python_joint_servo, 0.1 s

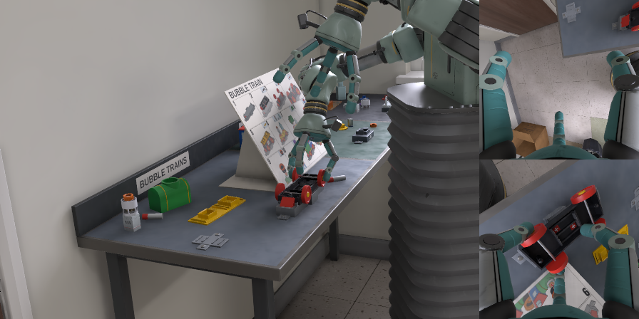R joints 66 34 -79 124 -147 84 -117, 438 -19 62, 24 44 -87, 97 -5 25, 81, tips 0 -50 147, 38 22 147, -44 27 147. L joints 111 59 -78 125 -137 128 -84, 458 301 332, 46 9 -89, -16 -97 -18, 142, tips 0 82 147, 71 -41 147, -71 -41 147. Torso joints 340. Base. Camera 643 1478 566, -3 -96 -29, -100 5 -7
right.servo_j([1.148, 0.598, -1.387, 2.171, -2.558, 1.474, -2.034])
right.gripper.move(0.081)
right.move_thumb(0.000, -0.050, 0.147)
right.move_index(0.038, 0.022, 0.147)
right.move_middle(-0.044, 0.027, 0.147)
left.servo_j([1.932, 1.037, -1.353, 2.181, -2.391, 2.234, -1.469])
left.gripper.move(0.142)
left.move_thumb(0.000, 0.082, 0.147)
left.move_index(0.071, -0.041, 0.147)
left.move_middle(-0.071, -0.041, 0.147)
torso.move(0.340)
base.move(0.000, 0.000, 0.000)

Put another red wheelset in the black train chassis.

right.servo_j([1.138, 0.597, -1.393, 2.165, -2.568, 1.466, -2.034])
right.gripper.move(0.066)
right.move_thumb(0.000, -0.042, 0.146)
right.move_index(0.035, 0.020, 0.146)
right.move_middle(-0.036, 0.018, 0.146)
